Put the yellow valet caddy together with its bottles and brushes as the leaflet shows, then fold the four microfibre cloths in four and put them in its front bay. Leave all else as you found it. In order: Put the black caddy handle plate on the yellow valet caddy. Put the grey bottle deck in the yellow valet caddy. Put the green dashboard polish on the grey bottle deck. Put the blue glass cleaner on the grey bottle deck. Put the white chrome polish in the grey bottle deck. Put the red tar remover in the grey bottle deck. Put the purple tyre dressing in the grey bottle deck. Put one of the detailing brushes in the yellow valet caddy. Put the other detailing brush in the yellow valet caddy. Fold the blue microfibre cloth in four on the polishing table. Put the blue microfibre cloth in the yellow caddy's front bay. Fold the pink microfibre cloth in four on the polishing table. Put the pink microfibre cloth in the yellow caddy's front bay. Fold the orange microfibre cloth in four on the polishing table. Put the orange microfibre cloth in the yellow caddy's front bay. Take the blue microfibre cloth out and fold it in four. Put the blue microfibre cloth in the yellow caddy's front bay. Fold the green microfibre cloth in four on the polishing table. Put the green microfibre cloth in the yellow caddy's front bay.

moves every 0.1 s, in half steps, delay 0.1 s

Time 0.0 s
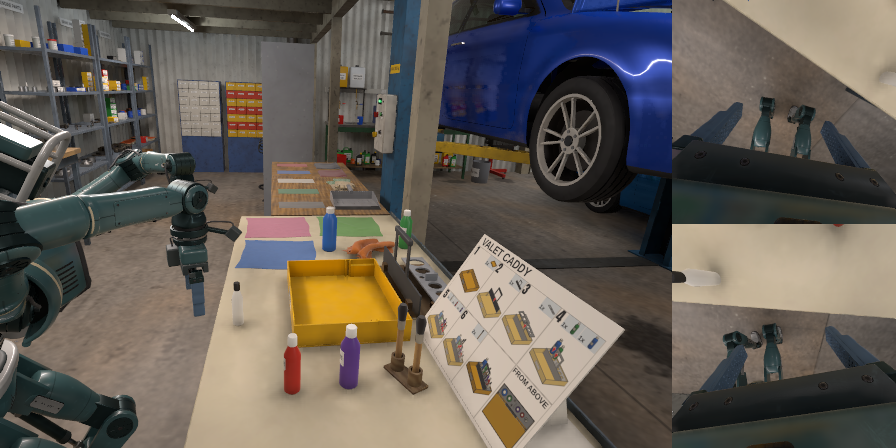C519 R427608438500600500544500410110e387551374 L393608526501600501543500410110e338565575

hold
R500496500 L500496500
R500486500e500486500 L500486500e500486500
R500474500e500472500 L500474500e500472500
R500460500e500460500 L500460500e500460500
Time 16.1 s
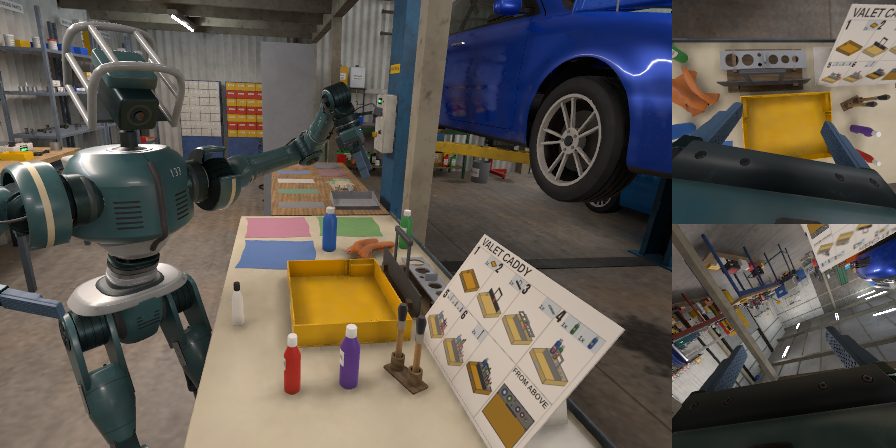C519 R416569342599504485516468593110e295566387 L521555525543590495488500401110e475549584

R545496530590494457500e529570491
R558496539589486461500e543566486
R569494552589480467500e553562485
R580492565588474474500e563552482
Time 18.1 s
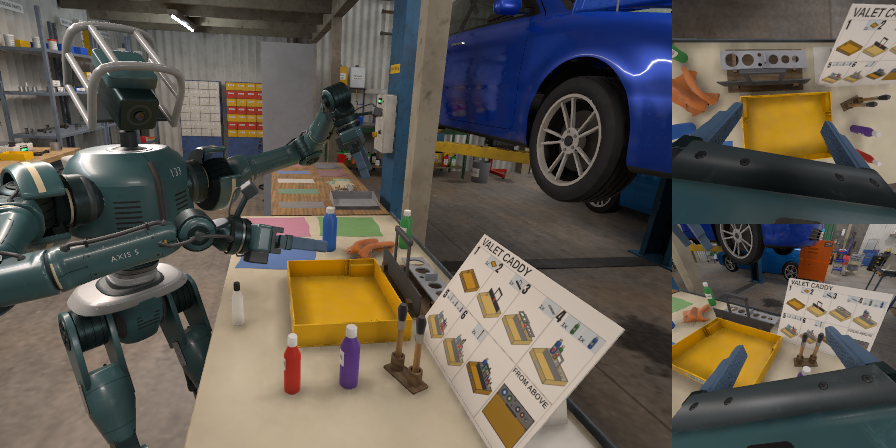C519 R486574438583529547554476419110e373572379 L521555525543590495488500401110e475549584

R496526565503494536500e542450524
R493522553501498532500e534454521
R492520543501498528500e528458519
R493518535498500522500
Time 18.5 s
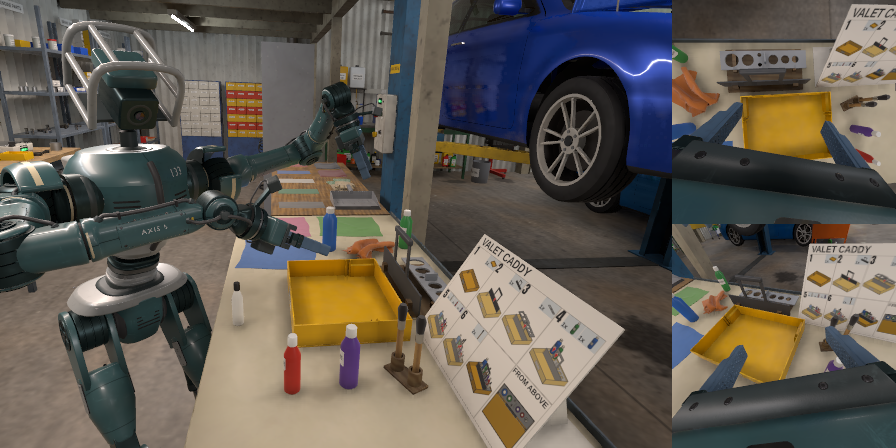C519 R485579451572548551561492421110e382561383 L521555525543590495488500401110e475549584

R494514525498500518500
R494512517497500514500
R495508511499500510500e507482507
R497504506e505484506
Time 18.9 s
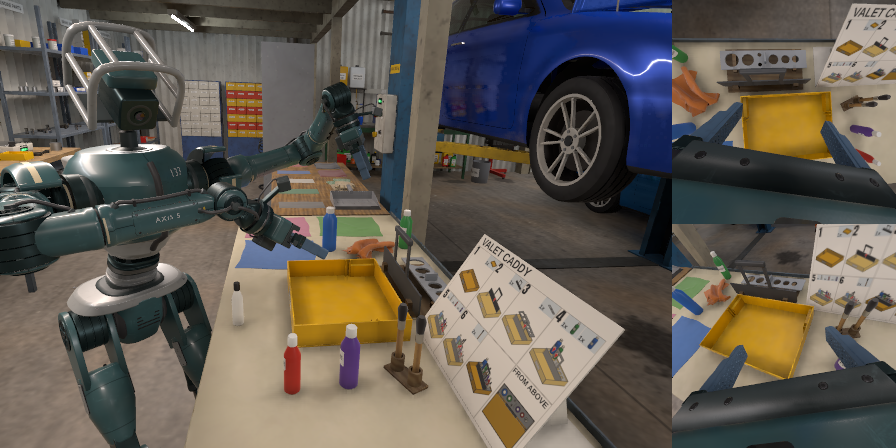C519 R484582456565557550562499421110e386556386 L521555525543590495488500401110e475549584

Re502496502
hold
hold
hold
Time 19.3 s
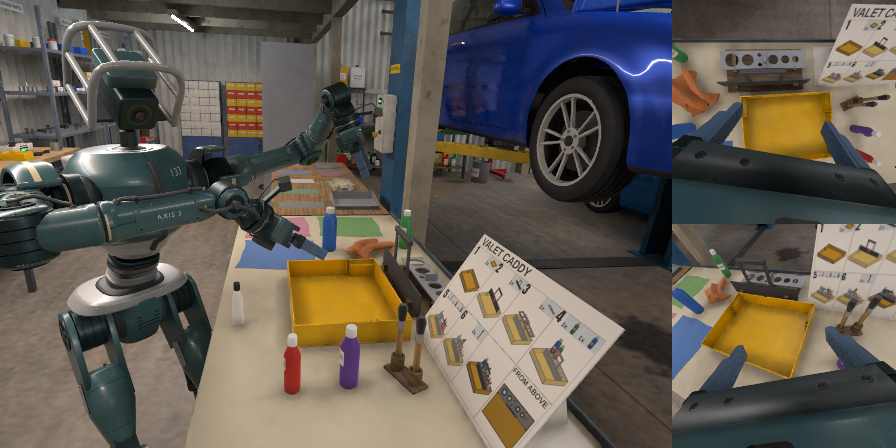C519 R484583457564558550561500421110e386555387 L521555525543590495488500401110e475549584

L509510505498486502460
R500500500 L517518508494474505460
L521524510493466507460
L521524510493466507463
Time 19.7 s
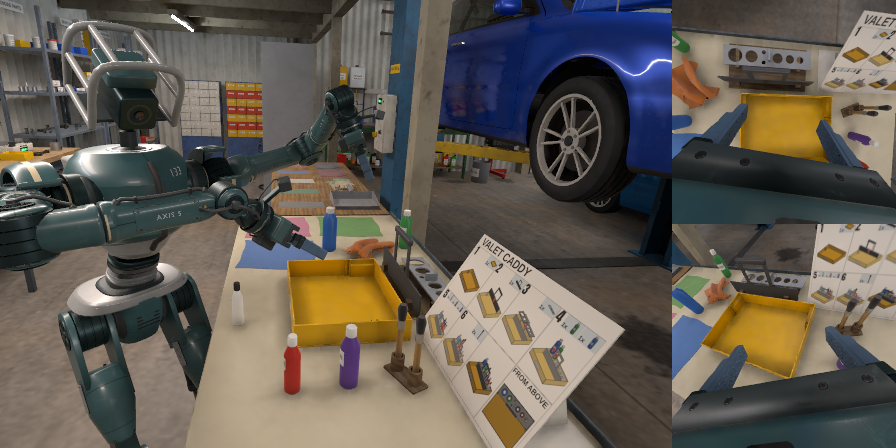C519 R484583457564558550561500421110e386555387 L523557526542591497500497400093e475549584

L521524510493466507500
L521522510493468507500
L521522510495466507500
L519522510495466507500
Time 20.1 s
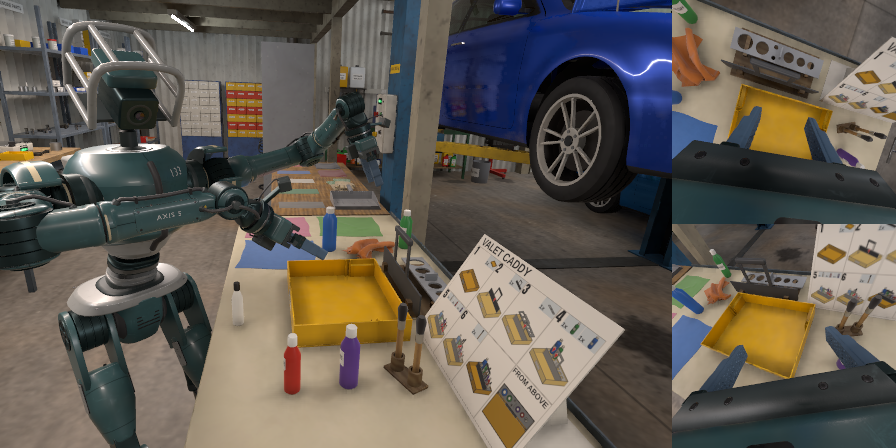C519 R484583457564558550561500421110e386555387 L527562528537593502524493403060e476550583

L519524510493466507500
L519522510492468505500
L521522510494468505500
L521522508495468507500
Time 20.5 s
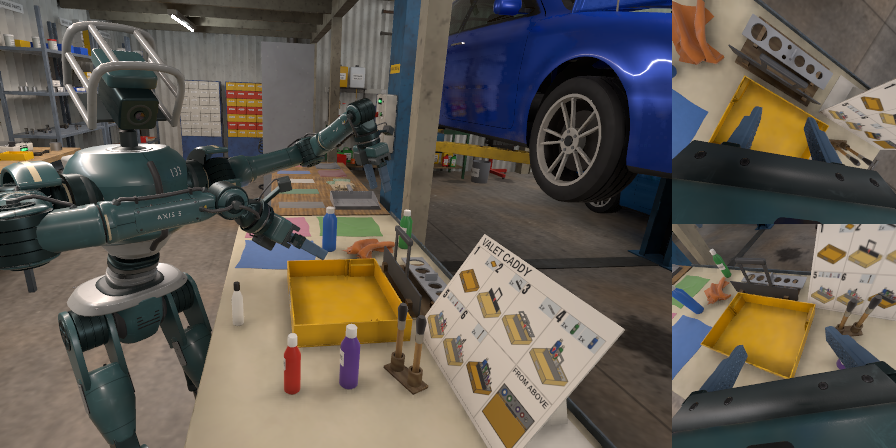C519 R484583457564558550561500421110e386555387 L531567530532595506547490413060e477550582

L519524508493466507500
L519524510493466507500
L519522510493466507500
L519522508493468507500
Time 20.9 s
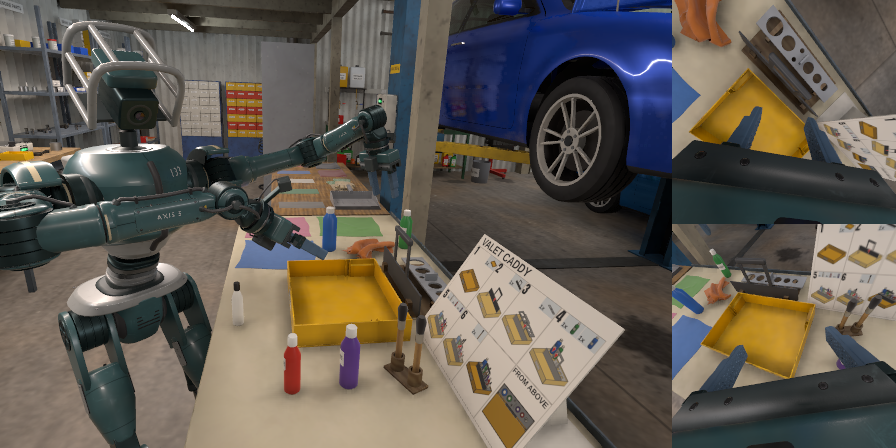C519 R484583457564558550561500421110e386555387 L536572532525597508568489427060e478550580

L519522508494468505500
L521524508495468507500
L521524508493466507500e505494489
L519522508493466507500
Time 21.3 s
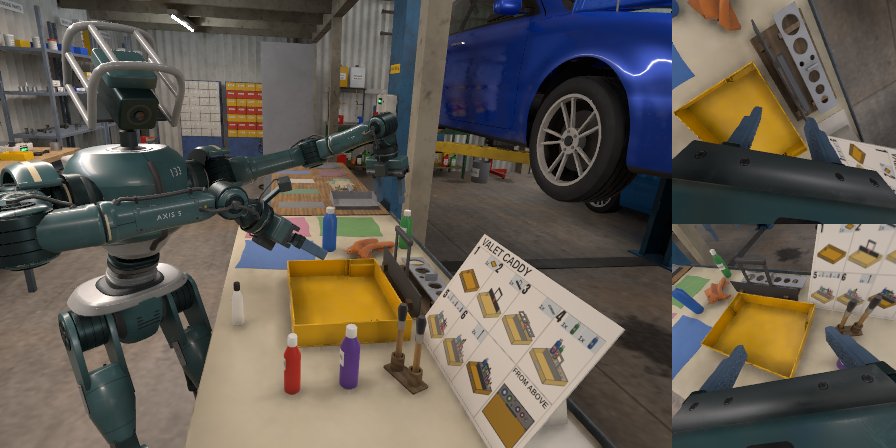C519 R484583457564558550561500421110e386555387 L540577533518598509583490446060e480550578

L519520508492466505500
L519522506495468507500
L521524508493468507500
L521524508493466507500
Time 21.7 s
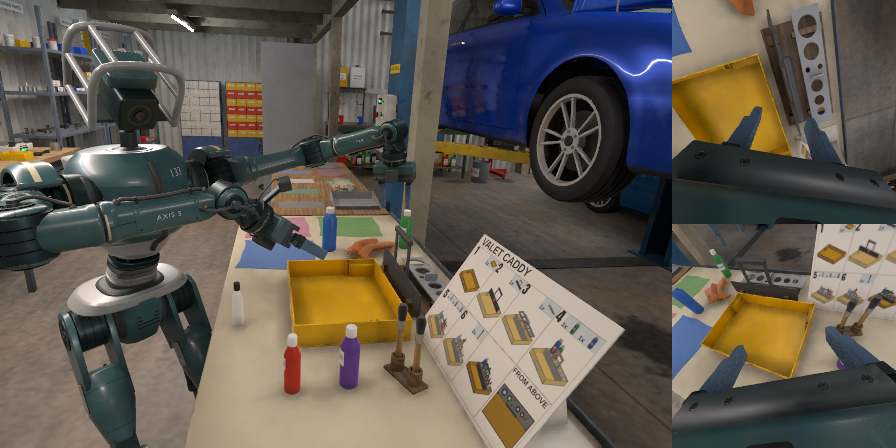C519 R484583457564558550561500421110e386555387 L544581535511599508594492468060e481550575

L521522508492466505500
L519522506494468505500
L519522506495468507500
L521522506493466507500
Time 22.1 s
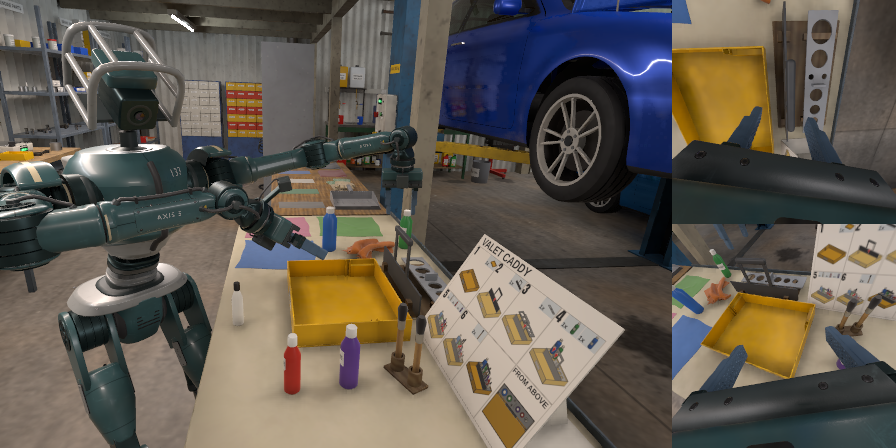C519 R484583457564558550561500421110e386555387 L548586537505600505600495492060e483550572

L521522506493466507500
L519522508494468505500
L513514505496480502500
hold
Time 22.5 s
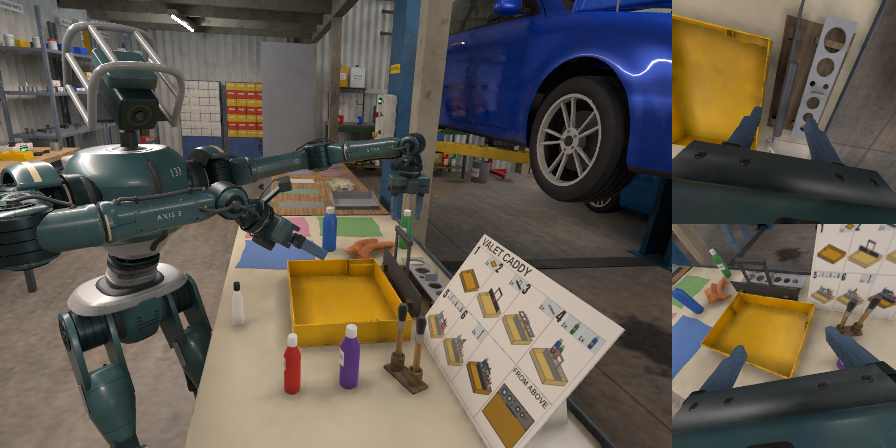C519 R484583457564558550561500421110e386555387 L552591538500600501599500515060e485551568

hold
hold
L500526500500500500485
L500552500
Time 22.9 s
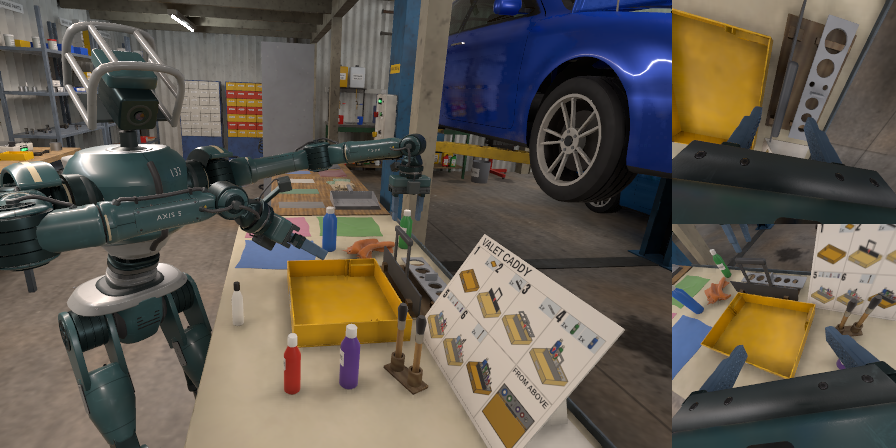C519 R484583457564558550561500421110e386555387 L552591538500600500599500516060e485551568

L500568502
L500566502
L498564502
L498560502
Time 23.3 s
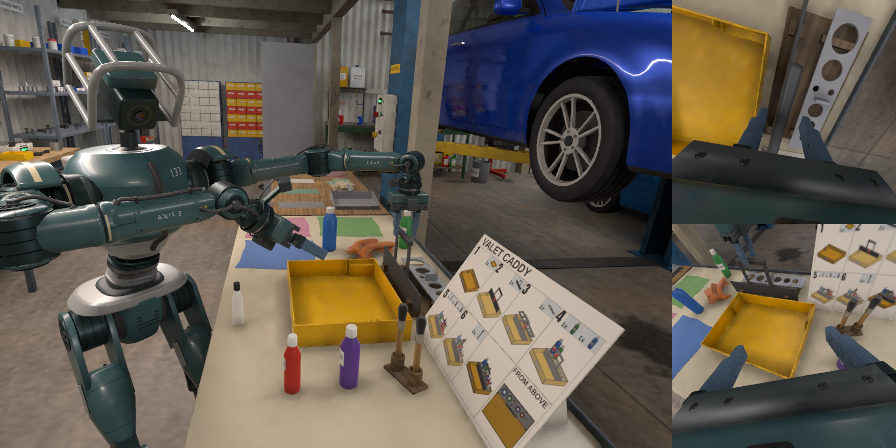C519 R484583457564558550561500421110e386555387 L552605538500600500599500516045e485555570

L500538500
hold
R500500500
hold
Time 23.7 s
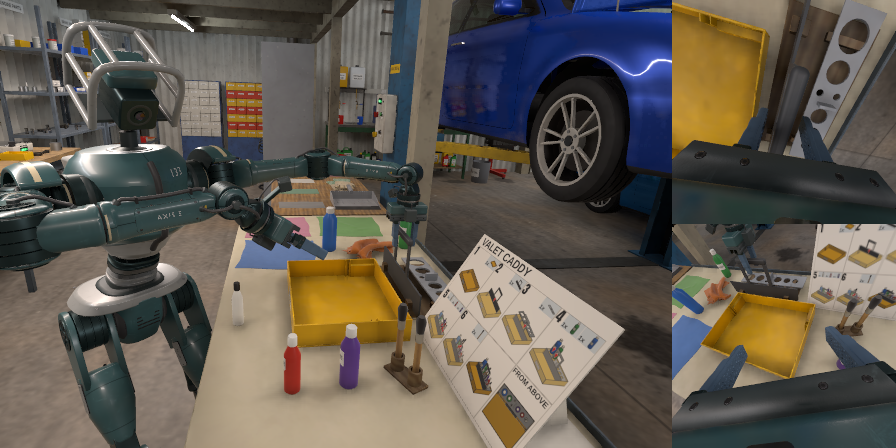C519 R484583457564558550561500421110e386555387 L552611538500600500599500516045e485558571

L500500500500500500460
L500500500500500500460
L500500500500500500460
hold
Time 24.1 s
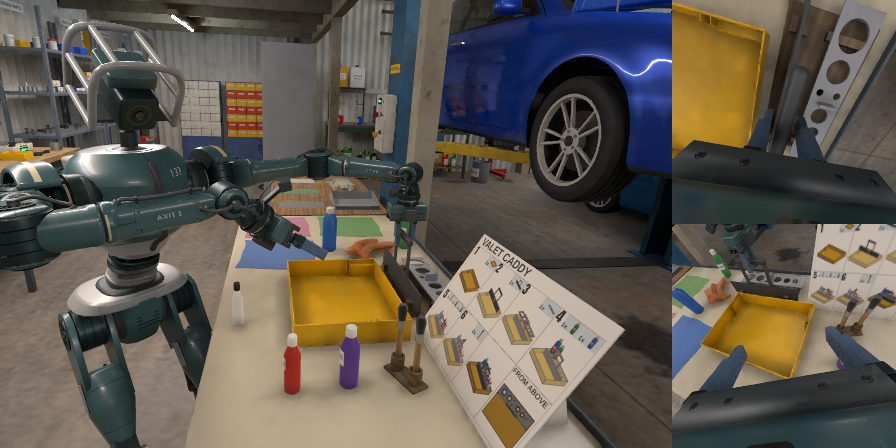C519 R484583457564558550561500421110e386555387 L552611538500600500599500516026e484558571

hold
hold
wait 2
L500486500
L502470500e498484498
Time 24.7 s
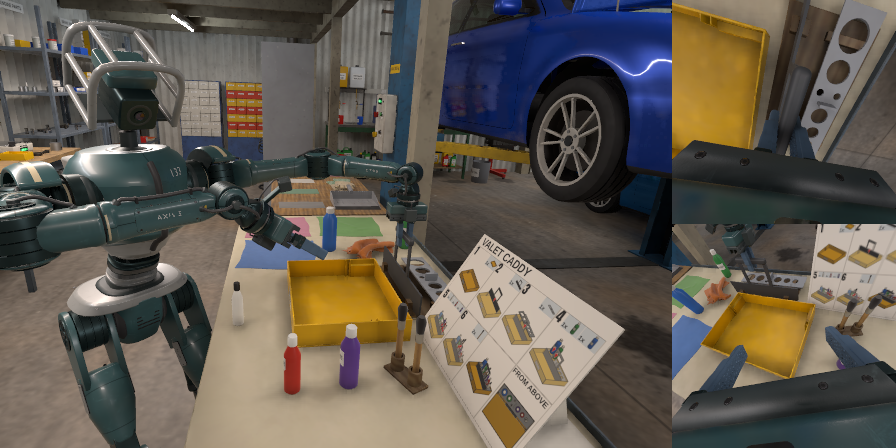C519 R484583457564558550562500421110e386555387 L552611538500600500599500516016e485558571

L502460500
L502458500
L500460500
L500464500
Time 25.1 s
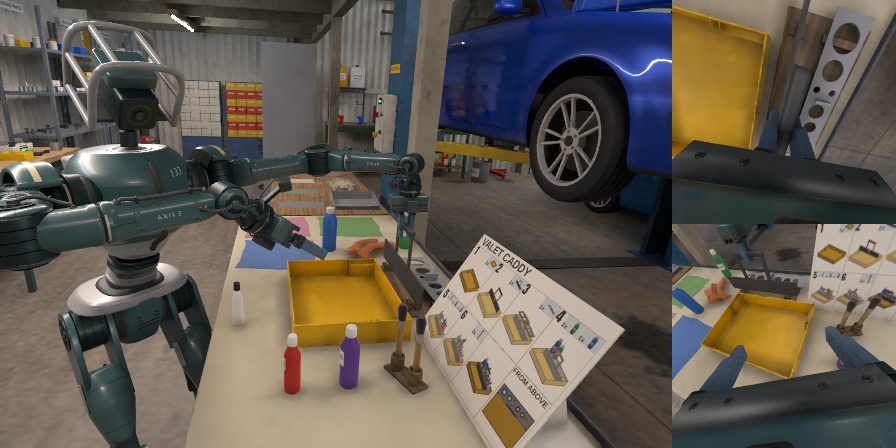C519 R484583457564558550562500421110e386555387 L552604538500600500599500516016e485555570

L500476500
hold
hold
hold
L498476498
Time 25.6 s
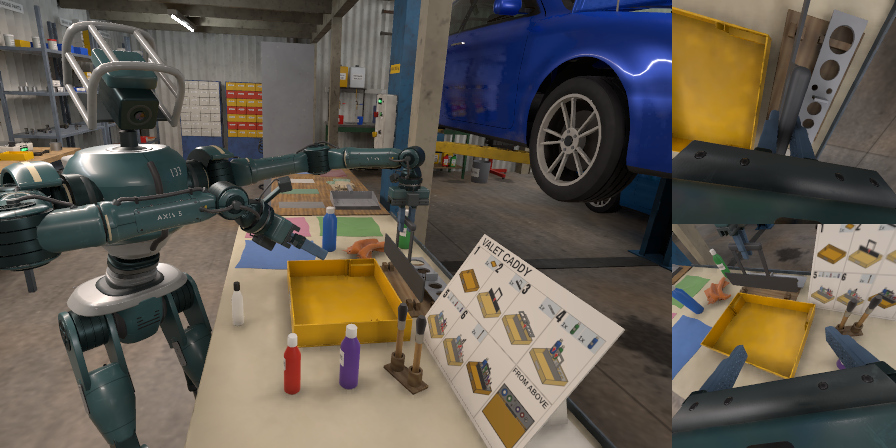C519 R484583457564558550562500421110e386555387 L552600538500600500599500516016e485554570

L496456496
L487450489
L476458482
L468472475
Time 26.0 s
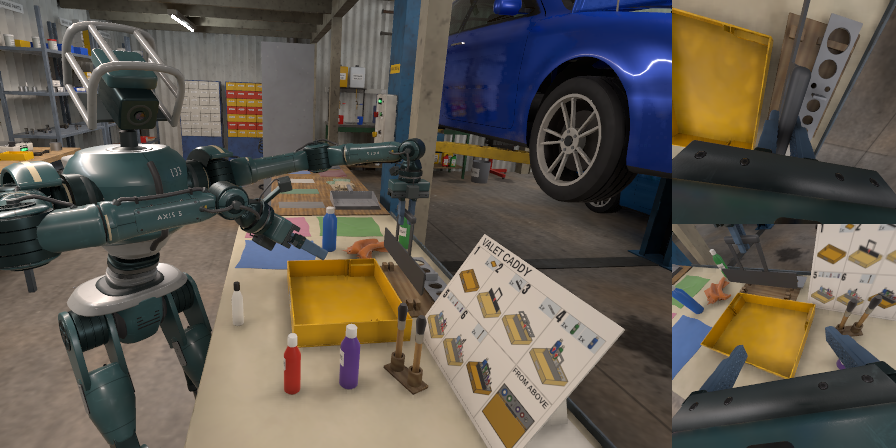C519 R484583457564558550561500421110e386555387 L551593538500600500599500516016e485552569

L463484469
L459492466500500502500
L458496464
L458498464
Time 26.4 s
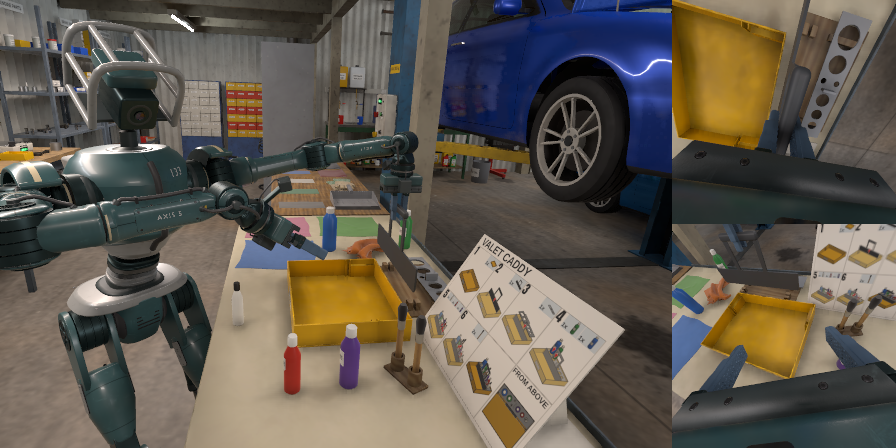C519 R484583457564558550562500421110e386555387 L544589532500600500599500516016e483552572

L458500464
L458500464
L458500464
L458498464
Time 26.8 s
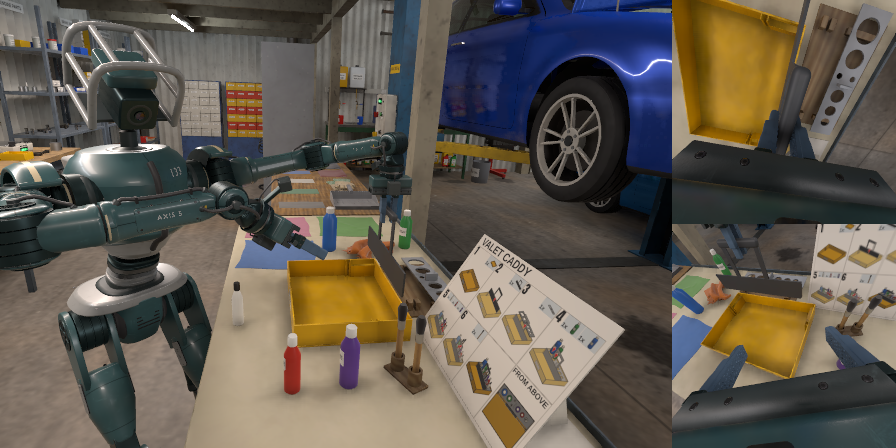C519 R484583457564558550562500421110e386555387 L535589524500600500599500516016e482552574

L458498464e498490500
L458500464
L458502464
L461514468
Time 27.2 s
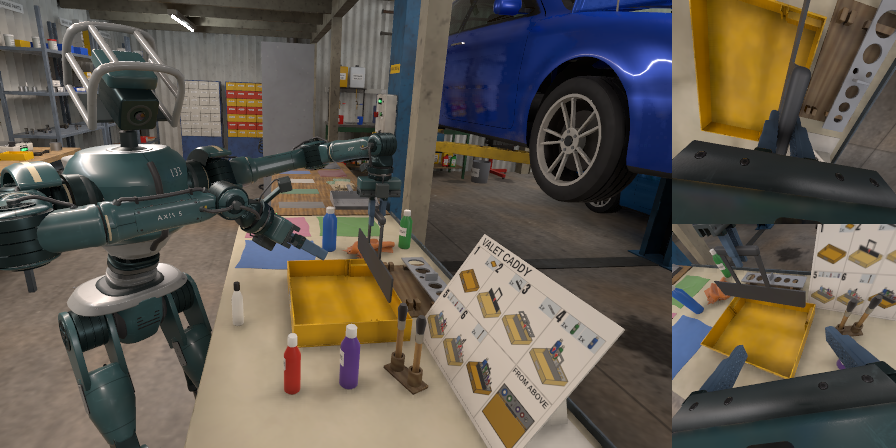C519 R484583457564558550562500421110e386555387 L527589517500600500599500516016e482551574

L465524473
L479518486
L491506495
hold
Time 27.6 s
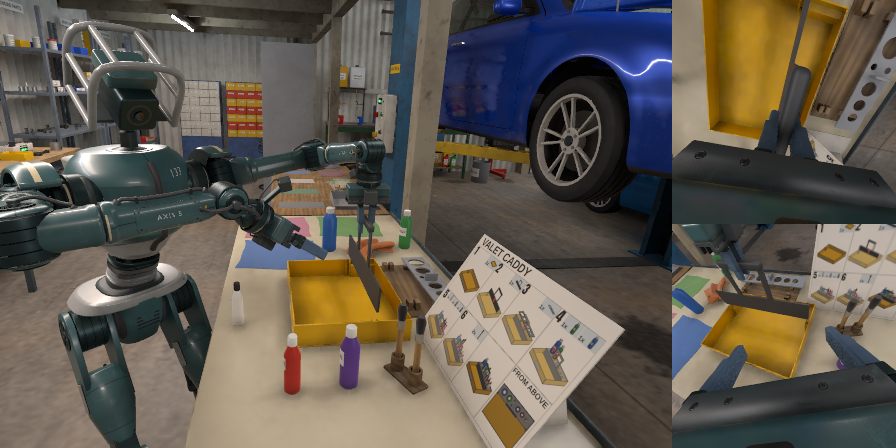C519 R484583457564558550562500421110e386555387 L520593511500600500599500516016e482552574

hold
hold
L498504502
L496508502
L496510502
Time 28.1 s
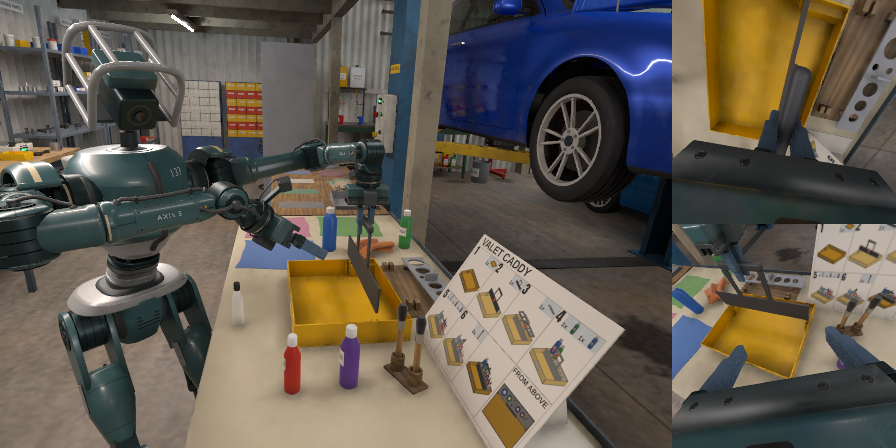C519 R484583457564558550562500421110e386555387 L519593511500600500599500516016e482552574

L498510502
L498510502
L496510500500502500500
L498510500
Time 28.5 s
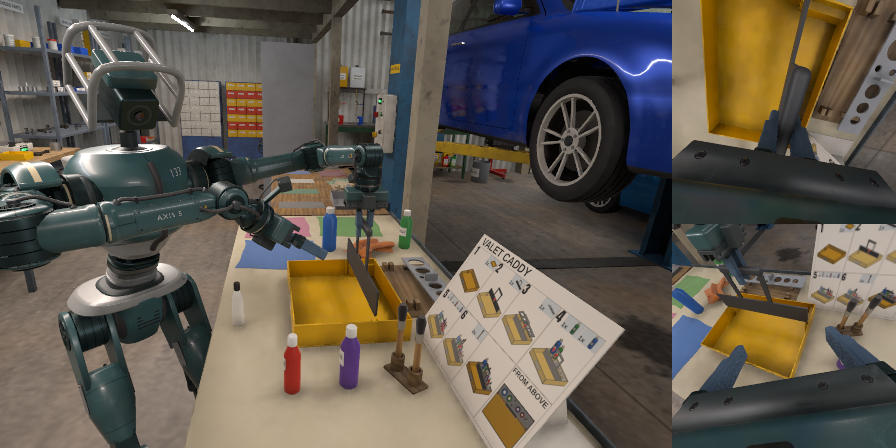C519 R484583457564558550562500421110e386555387 L519596512500600500599500516016e482553575

L498510500
L500510500
L500510500
L500510500
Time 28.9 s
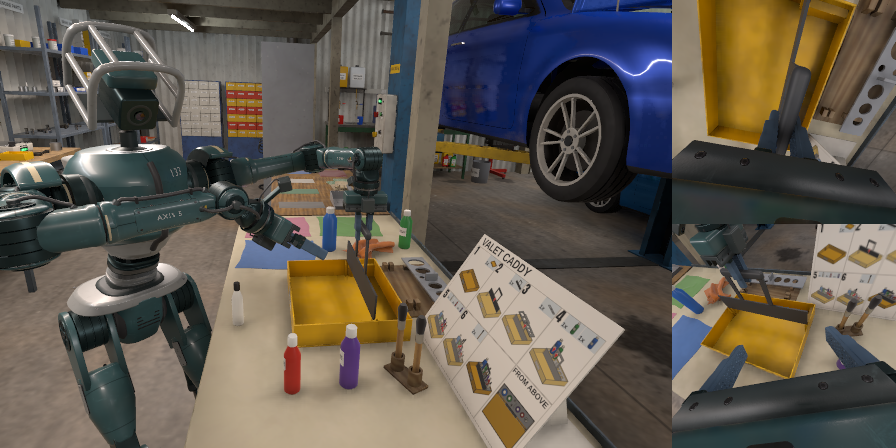C519 R484583457564558550561500421110e386555387 L518598512500600500599500515016e481554576

L500512500
L500512500
L500510500
L500510500
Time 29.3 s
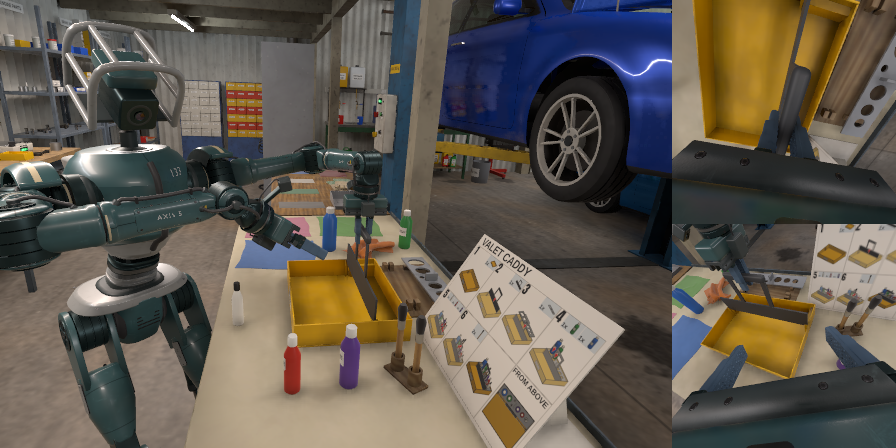C519 R484583457564558550561500421110e386555387 L519601512500600500599500515016e481555576

L498512500
L498512500
L500510500
L500510500
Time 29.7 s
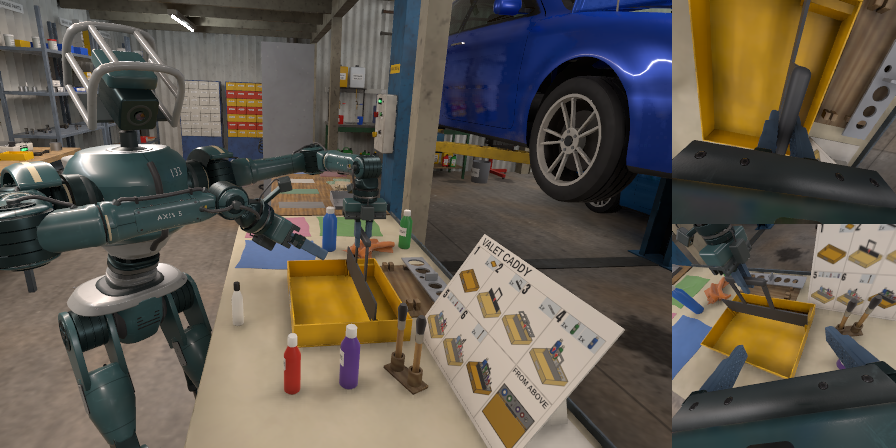C519 R484583457564558550561500421110e386555387 L519603512500600500599500515016e481555576

L500510500
L500510500
L500510500
L500512500
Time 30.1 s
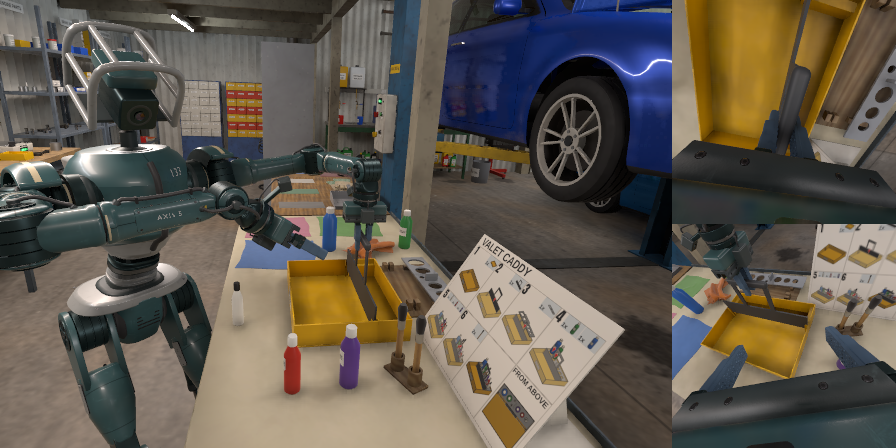C519 R484583457564558550561500421110e386555387 L519605512500600500599500515016e481556576

L500512500
L500510500
L500510500
L498510500
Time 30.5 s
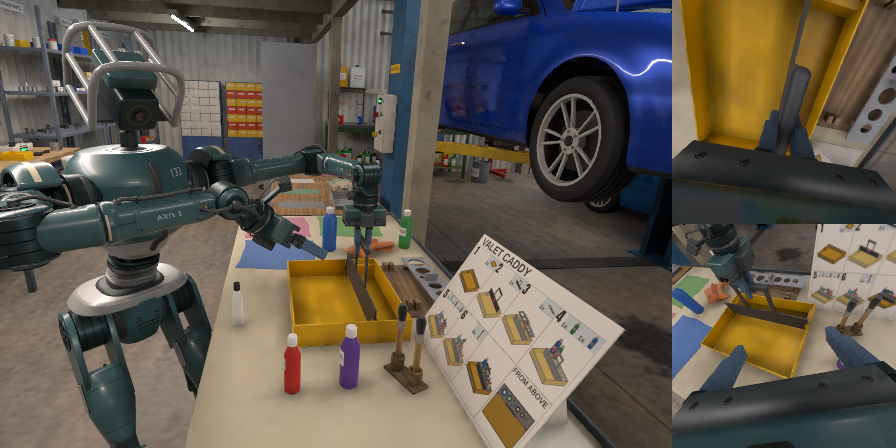C519 R484583457564558550561500421110e386555387 L519608512500600500599500515016e481557576

L498510500
L500510500
L500512500
L500510500
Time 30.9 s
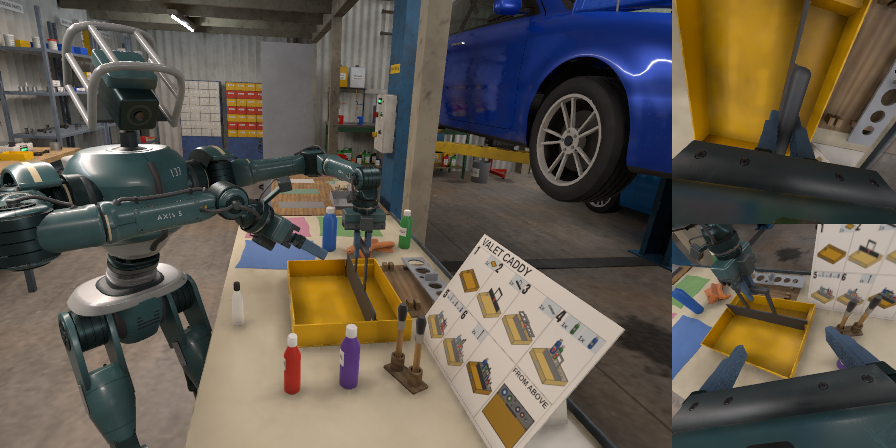C519 R484583457564558550561500421110e386555387 L519610512500600500599500515016e481557577

L500510500
L500510500
L500500500
hold
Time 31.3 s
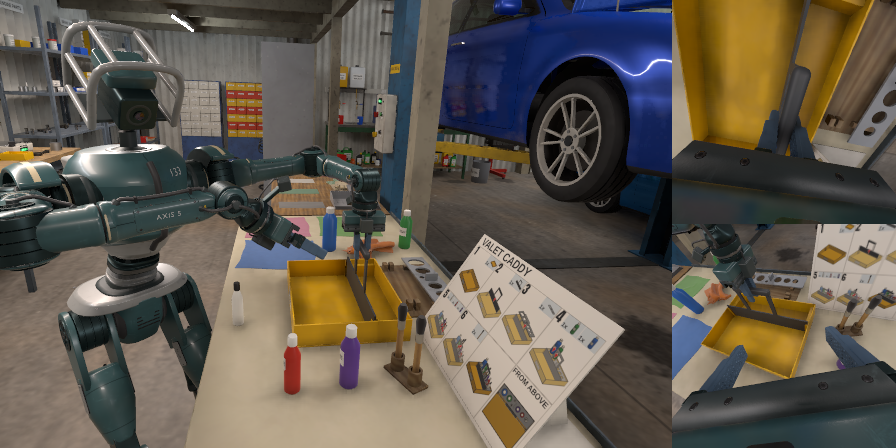C519 R484583457564558550562500421110e386555387 L518612512500600500599500515016e481558577

hold
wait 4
L500502500
L500508500
L500512500
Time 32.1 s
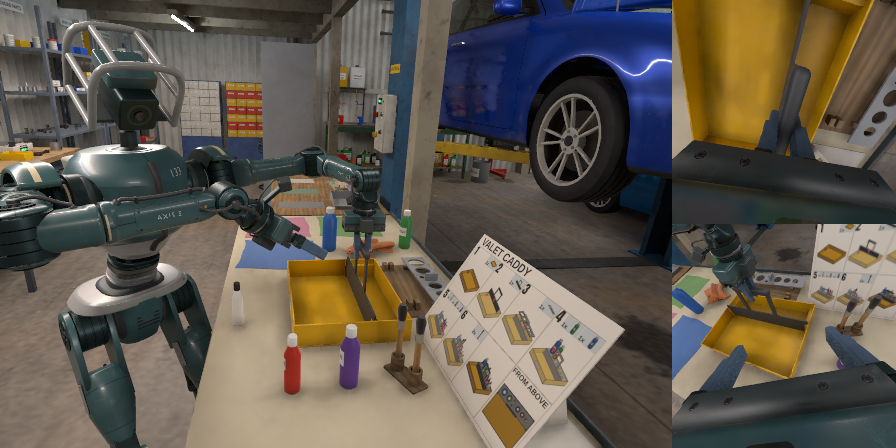C519 R484583457564558550561500421110e386555387 L519612512500600500599500515016e481558577

L500516500
L500518500
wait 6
L500520500
L500526500
L502532500
